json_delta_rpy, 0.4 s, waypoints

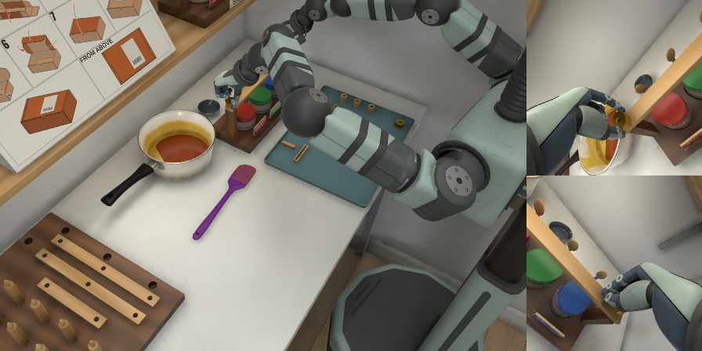R 683 -37 147, 1 -1 -100, 98 18 1, 0, tips 13 37 104, 20 41 105, 6 40 104, -8 36 47. L 638 207 149, 0 1 -100, -98 -19 0, 7, tips 2 -25 105, 23 -52 106, 6 -37 59, -8 -35 52. Base. Camera -48 888 971, 42 -50 -76, -74 -67 3

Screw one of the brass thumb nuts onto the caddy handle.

{"right": {"position": {"x": -1.5, "y": -0.4, "z": -6.7}, "rotation": {"roll": -0.2, "pitch": 0.7, "yaw": 0.0}, "thumb": {"thumb_x": 0.7, "thumb_y": 12.0, "thumb_z": -5.0}, "index": {"index_x": -1.6, "index_y": -6.3, "index_z": -2.2}, "middle": {"middle_x": -1.6, "middle_y": -4.9, "middle_z": -2.9}, "ring": {"ring_x": 0.0, "ring_y": -0.6, "ring_z": 0.4}}, "left": {"position": {"x": 0.9, "y": 0.2, "z": -1.0}, "rotation": {"roll": 0.0, "pitch": 0.0, "yaw": -0.1}, "grip": 0.10, "thumb": {"thumb_x": -6.2, "thumb_y": 0.8, "thumb_z": -0.4}, "index": {"index_x": 5.1, "index_y": -1.7, "index_z": 0.0}, "middle": {"middle_x": 0.0, "middle_y": 0.0, "middle_z": 0.1}, "ring": {"ring_x": 0.0, "ring_y": 0.0, "ring_z": 0.1}}}
